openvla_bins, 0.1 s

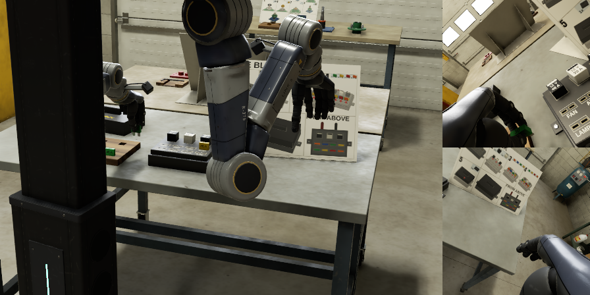R 185 -61 1416, -3 94 34, 44 -29 85, 96, tips 15 -12 123, 21 106 124, 4 106 125, -13 107 122, -28 104 102. L -248 -63 1856, 2 87 50, -28 48 -83, 4, tips 14 -36 124, 24 -55 126, 6 -56 125, -9 -41 58, -21 -41 53. Base. Camera 680, 3 -94 -34

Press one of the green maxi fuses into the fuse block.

128 128 128 128 128 128 255 128 128 128 128 128 128 128 128 128 128 128 128 128 128 128 146 129 126 127 128 128 0 128 128 128 128 128 128 128 128 128 128 128 128 128 128 128 128 128 128
